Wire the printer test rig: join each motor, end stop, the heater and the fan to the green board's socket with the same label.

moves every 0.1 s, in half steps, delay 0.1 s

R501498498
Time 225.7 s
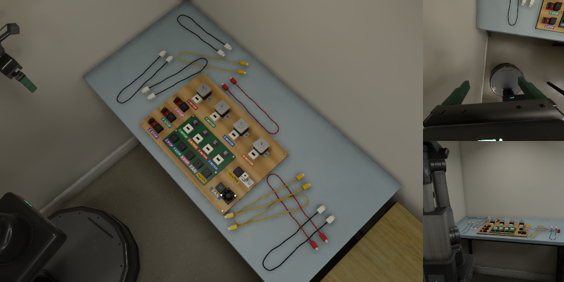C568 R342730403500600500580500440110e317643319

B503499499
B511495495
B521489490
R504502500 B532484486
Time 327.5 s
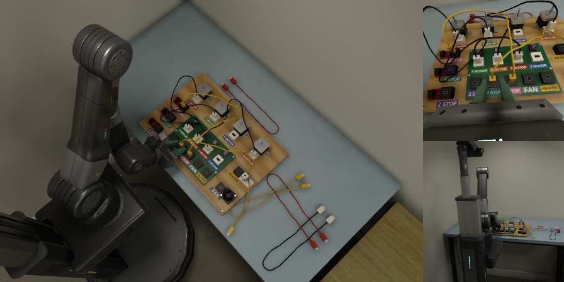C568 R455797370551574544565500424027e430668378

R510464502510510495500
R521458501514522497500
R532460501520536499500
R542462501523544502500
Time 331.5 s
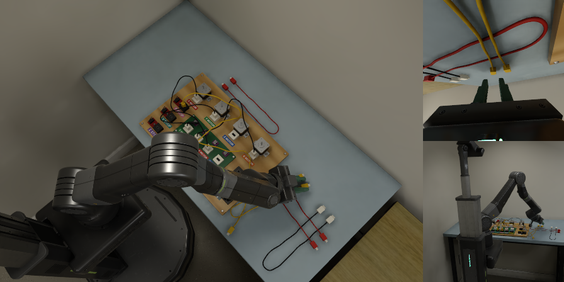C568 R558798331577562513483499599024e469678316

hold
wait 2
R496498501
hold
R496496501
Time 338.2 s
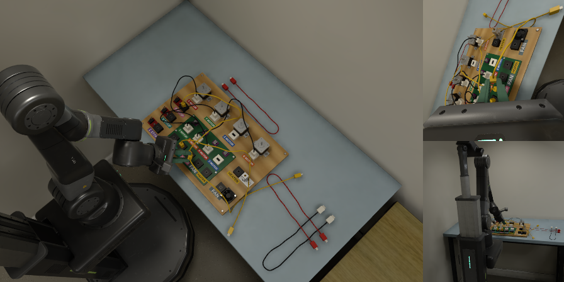C568 R463779355563575521473546415013e406643337

R466512552476448489500
R469514550476448489500
R469516548476448489500
R470518547477448487500
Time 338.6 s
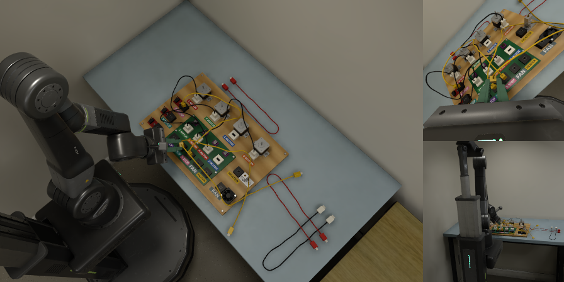C568 R456782366558575531512530405013e406645346

R472522541477448487500
R474524535479450488500
R480524527481458489500
R485524518484466490500
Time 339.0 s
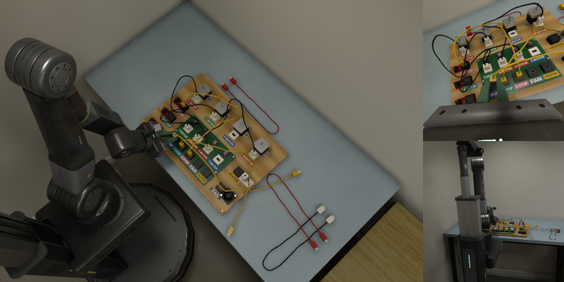C568 R450787375551576540550511414013e408649358

R490526509487478495500
R494526504491490501500
R497516501495498502500
R498506499
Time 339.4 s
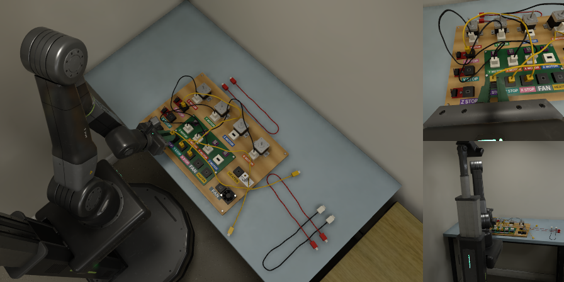C568 R447792378547578541565500424013e410655369

hold
hold
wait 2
R501500498
R503500497
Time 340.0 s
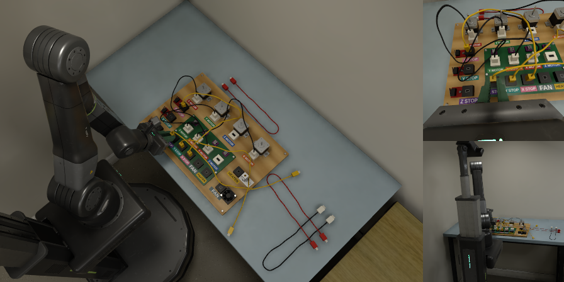C568 R447793378547579540565500424013e410655369

hold
hold
hold
R497504501501498498500
R497508501
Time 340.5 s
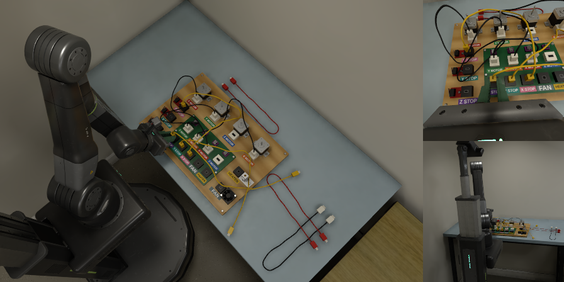C568 R447793378547579540565500424013e411655370

R498508499
R499508497
R499510497
R500514500
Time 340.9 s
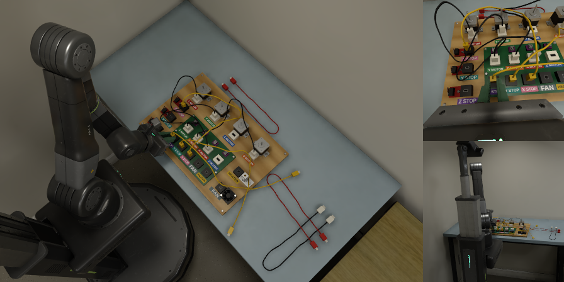C568 R447795378547578540565500424013e412658374

R500518500
R500518500
R500514500
hold
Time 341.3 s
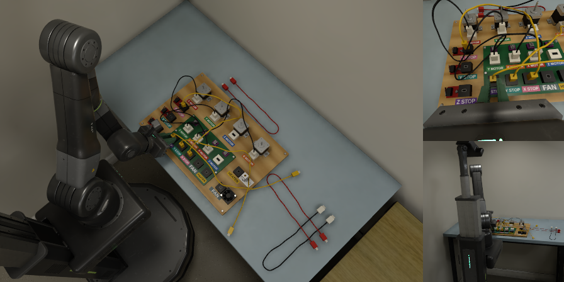C568 R447797378548578541565500424013e414662379

hold
R500506500
R500500500
R500498500
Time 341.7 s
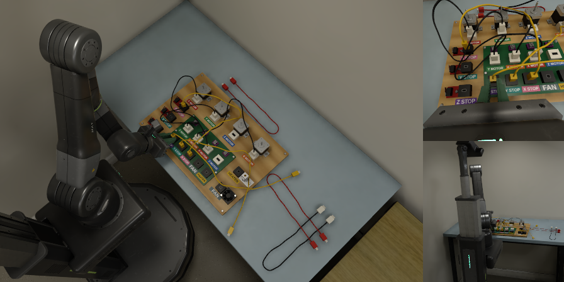C568 R447797378548578541565500424013e414662379

hold
hold
R498498499500500500514
hold
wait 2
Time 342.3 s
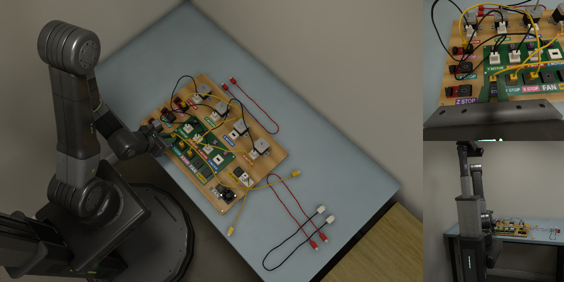C568 R447797378547579540565500424013e414661377

hold
hold
R499488497503498499500
R498468495505498498500
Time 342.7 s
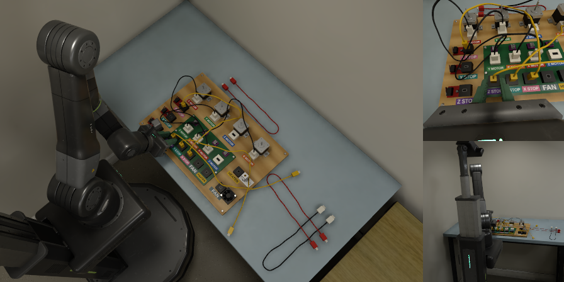C568 R447797378547578540565500424027e413661377

R498448482506496500500
R503434469502492505500
R518432451495492509500
R538438431488496509500
